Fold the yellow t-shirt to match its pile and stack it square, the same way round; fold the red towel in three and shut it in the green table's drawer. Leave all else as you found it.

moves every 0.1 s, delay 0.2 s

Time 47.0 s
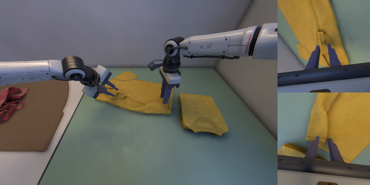C545 R533607343500600492490508599033e580517294 L468605355527584547451554432027e387532285 E503545

R499503499500505500500 L500503500501497497500
hold
hold
hold
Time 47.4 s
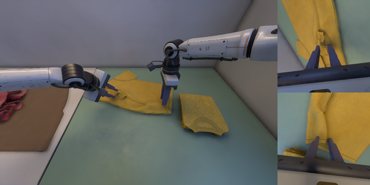C545 R533609343500600491501509600033e580518295 L468607355529582550459558429027e385535284 E503545

R500503501 L501501500
R500505501 L502503501499500500500
R501506501 L502504501
R501505500 L502502501
R500504500 L503501502
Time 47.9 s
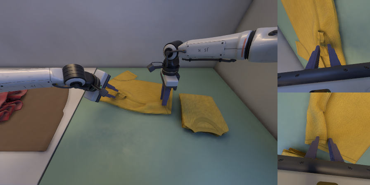C545 R533611343500600491500509600033e579519295 L468608356529582550459557429027e386535284 E503545

R500504500 L503500504
R500504500 L503500506
R500503500 L503500506
L503500505
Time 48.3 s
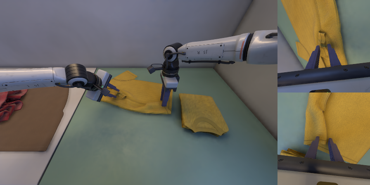C545 R533613343500600491500509600033e579520295 L469608358529582550459557429027e388535286 E503545

R500501500 L502500504
hold
hold
R499500500500500500492 L500500500500500500494
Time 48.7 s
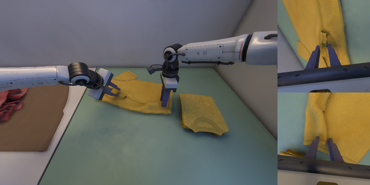C545 R533613343500600491500509600033e579520295 L470608359529582549459557429027e389535287 E503545

hold
R500501499
hold
hold
hold
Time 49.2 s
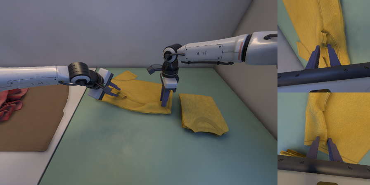C545 R533613343500600491500509600025e579520295 L470608359529582549459557429027e389535287 E503545

R500500500500500500493 L500500500500500500495
hold
hold
hold
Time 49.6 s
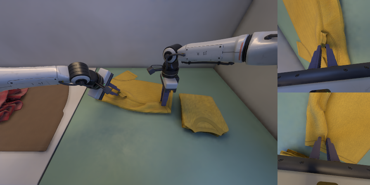C545 R533613343500600491500509600018e579520295 L470608359529582549459557429016e389535287 E503545

R500500499500500500494 L500500500500500500494
hold
hold
hold
R500501500500500500495
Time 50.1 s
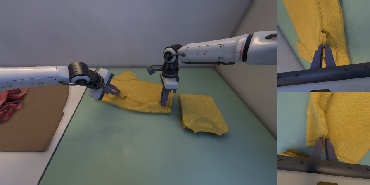C545 R533613343500600491500509600012e580520295 L470608359529582549459557429010e389535287 E503545

hold
R500500499500500500504 L500500500500500500503
hold
hold
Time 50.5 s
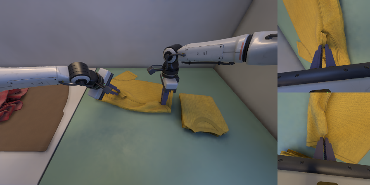C545 R533613343500600491500509600005e580520295 L470608359529582549459557429010e389535287 E503545

hold
R500501500500500500497 L500500500500500500495
hold
hold
R500500500500499500508
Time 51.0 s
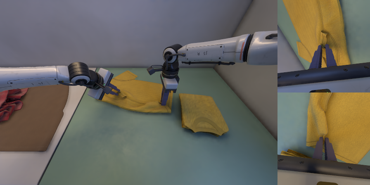C545 R533613342500600491500509600008e580520295 L470608359529582549459557429013e389535287 E503545

hold
hold
hold
hold
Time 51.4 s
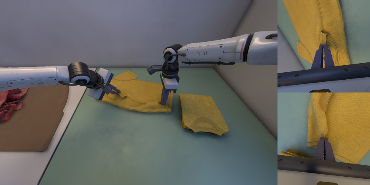C545 R533613342500600491499509600003e580520295 L470608359529582549459557429005e389535287 E503545

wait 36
R500500500500500500495 L500500500500500500495
hold
hold
hold
R500501500
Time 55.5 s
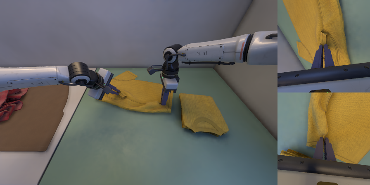C545 R533613342500600491499509600003e580520295 L470608359529582549459557429005e389535287 E503545

hold
hold
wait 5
L498498498498499502515
L497496496496499503520e504491503
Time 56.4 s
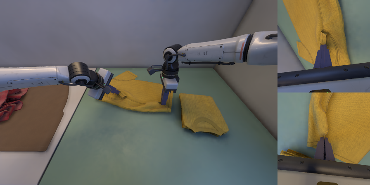C545 R533613342500600491500509600003e580520295 L470608359529582549459557429000e389535287 E503545

L498494496495500503500e504490503
L498495495495500503513e503491502
Re497497500 L498495495495500502500
L497495495495500503505
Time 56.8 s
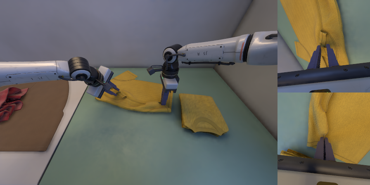C545 R533613343500600491500509600003e580520295 L469606357525586545458551425025e390532288 E503545

L497495496495500503500
L498496496495500503500
L499497498
L499499499
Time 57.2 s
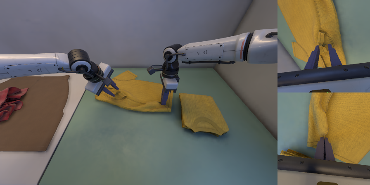C545 R533613342500600491499509600003e579519295 L468604355521590538456544422030e392529289 E503545

hold
hold
L498504506495500503500
L496507511489500506500
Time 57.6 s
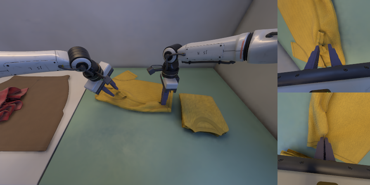C545 R533613342500600491499509600003e579519295 L468603355521591537455542421030e392528289 E503545

L497507511487501507500
L497506509488501507500
L497506507488500507500
L499507505489500506500
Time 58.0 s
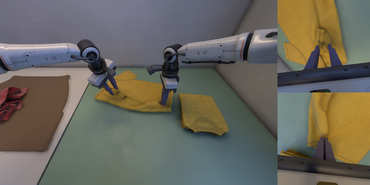C545 R533613342500600491499509600003e579519295 L466606359513597522452525416030e400528295 E503545

L500508502493500504500
L499508501
L499508500
L500508500
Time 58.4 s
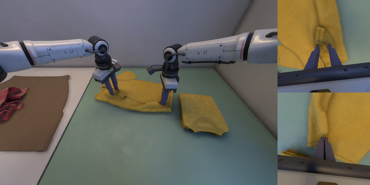C545 R533613342500600491499509600003e579519295 L466609360506600508450510414030e411530300 E503545

L500507500
L500504501
L500502501
L500501500
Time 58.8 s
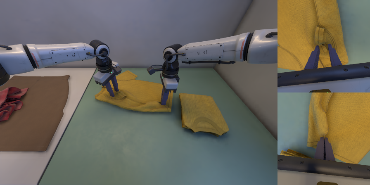C545 R533613342500600491499509600003e579519295 L466612360505599509450510414030e412531301 E503545

L500500500500500500490
L500500501500500500490
L500500501500500500490
hold
L500500500500500500492
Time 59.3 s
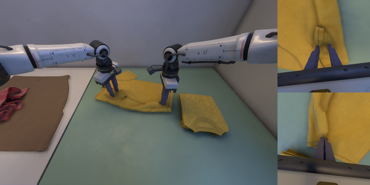C545 R533613342500600491500509600003e579519295 L466612361505599509450510414022e412532301 E503545

hold
L501501501500500500495
L501501502
L501500502500500500503
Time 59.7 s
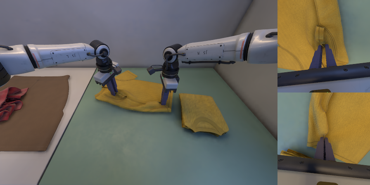C545 R533613342500600491500509600003e579519295 L466612361505599509450510414012e412532301 E503545

hold
hold
L500500500500500500495
hold
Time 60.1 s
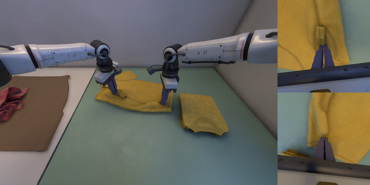C545 R533613342500600491499509600003e579519295 L466612361505599509450510414005e412532301 E503545

hold
hold
hold
hold
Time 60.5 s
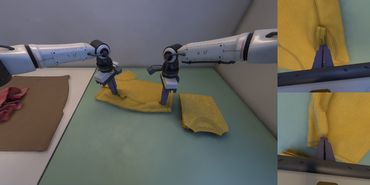C545 R533613342500600491499509600003e579519295 L466612361506599509450510414003e412532301 E503545

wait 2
R500498499 L500497500500499500500
R500496499 L500493499500498501500
R501494498501501500500 L500490498499498501500
R500494498 L499490497499498501500
R500494498501500500500 L499489496499497501500
R500493497 L499489495499497501500
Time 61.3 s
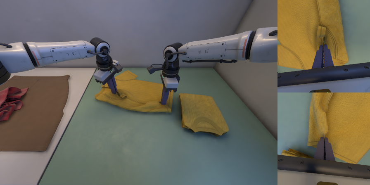C545 R533611342500600492500508600003e580517294 L466610361504600508452510413003e413530301 E503545

R501493496501500500500 L499488494499497501500
R501493495501500500500 L498488493499497501500
R500493495501500499500 L498487492499497501500
R500493495501500499500 L498486492498496501500
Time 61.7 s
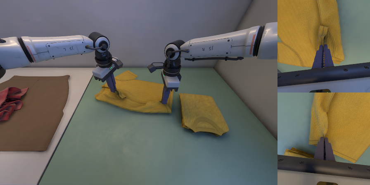C545 R533608341500600494500506600003e581515293 L466605359503600508456508411003e412527300 E503545

R500493494502500500500 L498487491498496501500
R501493493 L499486490499495501500
R501492492502501500500 L498484488498493501500
R500491491503500500500 L498483487498492500500
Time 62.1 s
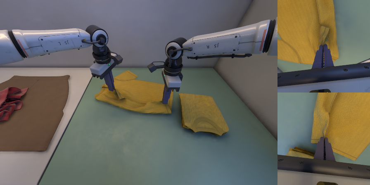C545 R534605338500600496500504600003e583511291 L465599355501600506461506408003e410524299 E503545

R500491490503500500500 L497482484498491500500e493487494
R500491488503500500500 L497482481498491500500
R500493487503500500500 L497485480497491500500
R500495487503500500500 L497489479497490499500
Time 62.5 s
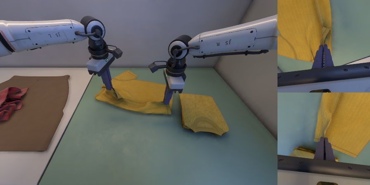C545 R534601334500600501501499600003e588506288 L464590348500600503474503404003e407518296 E503545

R500497487503500500500 L498495477500490500500
R500499486504500500500 L498500475503489500500
R501501486504500500500 L497505473505489500500
R501503486504500500500 L497508472506489500500
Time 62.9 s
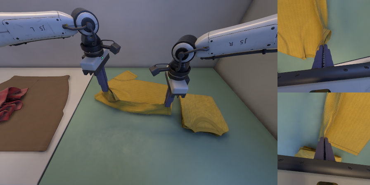C545 R534599328500600505501495600003e590502285 L463586339500600502487502401003e402516293 E503545

R500504486504500500500 L498511470506488500500
R500504486504500500500e508501496 L498512470505488500500e487497489
R500504487504500500500e508502497 L498512471505489500500
R501505488504500500500e504499497 L498513473504489500500
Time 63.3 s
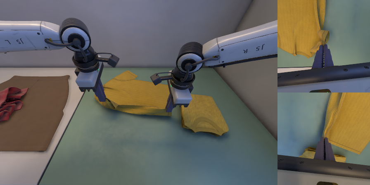C545 R534600321500599513501487599003e594500282 L461590325498599512506512401003e393515287 E503545

R501505489503500500500 L498515474502490500500
R500506490 L498516476501491500500
R500508490501500500500 L498516477500492499500
R500509490501500500500e503506502 L498517477499492499500
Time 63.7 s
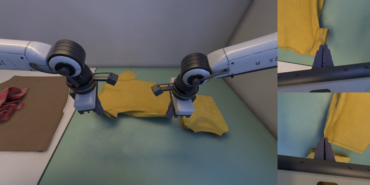C545 R534602317500598518501482598003e595499281 L460596314496598517520518404003e391515285 E503545

R500508491501500500500e505510503 L498517478499492500500
R500507493501500500500e504509503 L499514480500493500500
R500506493501500500500e502505502 L499511481499493499500
R500505494501500500500 L499509481498494499500
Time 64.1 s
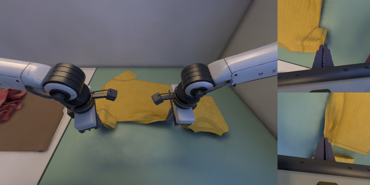C545 R534606312500598519501481598003e596502281 L460603304495598517532517407003e391518286 E503545

R501504494 L500507482497495499500
R501504494 L500506483496495498500
R501504495 L499506484495495498500
R500503495 L499505486495496498500
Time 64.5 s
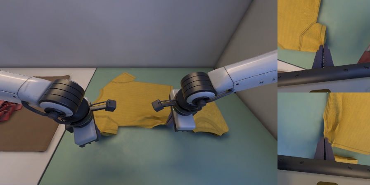C545 R534608309500598520501480598003e597503282 L459607296495599514541515410003e390520286 E503545

R500502495 L500504487496496498500
R501502496 L500503487496496498500
R501502497 L499502488496497498500
R500502497 L499502489497497499500
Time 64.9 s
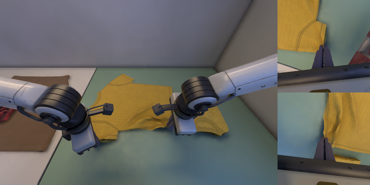C545 R534610307500598520501480598003e597504282 L459610290497600507547507412003e388523285 E503545

R500502497 L500501491497497499500
R501501498 L500501492497497499500
R500500499 L500501495498498499500
L500500498
